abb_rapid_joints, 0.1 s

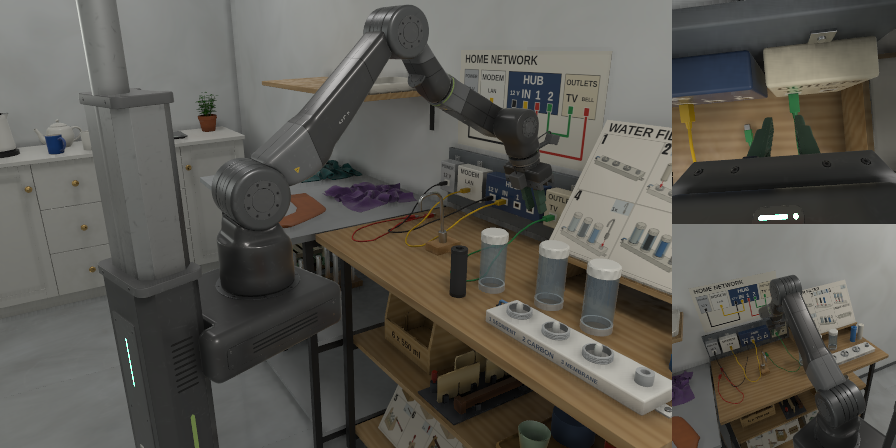R joints 14 57 60 -2 40 5, 740 -243 932, 36 -11 -93, -30 -95 0, 28. Torso joints 495. Base. Camera -503 -806 1344, 66 68 -33, 71 -71 -3
MoveAbsJ [14.1,57.3,60.1,-1.8,40.3,4.6], vmax, fine, tool0;
g_MoveTo 27.7;
Set_torso [494.5];
Set_base [0.0,0.0,0.0];

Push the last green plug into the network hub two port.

MoveAbsJ [11.3,54.2,65.5,-3.3,40.4,9.1], vmax, fine, tool0;
g_MoveTo 32.7;
Set_base [0.3,-0.1,0.0];
